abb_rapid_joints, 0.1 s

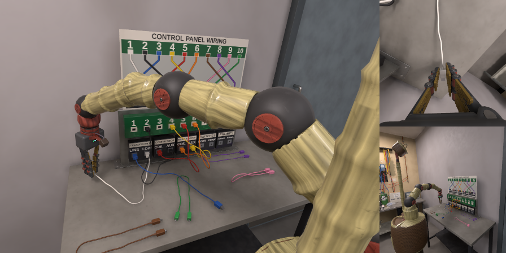R joints -37 53 28 33 0 61 -6, 692 509 68, 7 6 -100, -69 72 -1, 18. Torso joints 259. Base. Camera -116 371 612, 87 -28 -40, -27 -96 8
MoveAbsJ [-37.4,52.6,28.4,32.7,0.2,60.7,-6.2], vmax, fine, tool0;
g_MoveTo 17.6;
Set_torso [258.8];
Set_base [0.0,0.0,0.0];

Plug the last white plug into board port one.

MoveAbsJ [-35.9,42.4,33.6,37.7,-0.1,61.3,-5.6], vmax, fine, tool0;
g_MoveTo 0.0;
Set_torso [260.1];
Set_base [0.1,0.0,0.0];
